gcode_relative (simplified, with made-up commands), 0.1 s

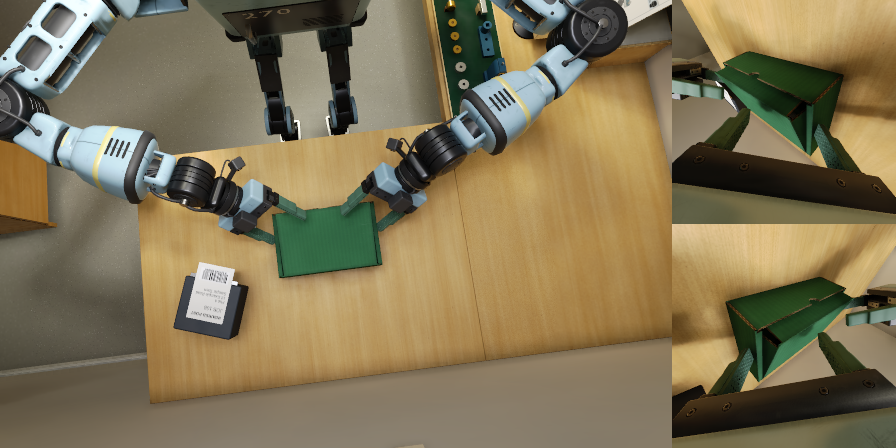R 513 -79 969, 39 67 -63, -33 75 58, 91. L 516 88 972, 39 -68 -62, 35 74 -58, 91. Base. Camera 635 16 1827, -13 1 -99, 14 99 0

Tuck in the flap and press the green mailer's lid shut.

T1 G91 G1 X-0.2 Y-9.2 Z1.9 A0.6 B0.4 C0.0 S51.3
T2 G91 G1 X0.0 Y7.0 Z2.0 A0.1 B0.5 C0.5 S50.6
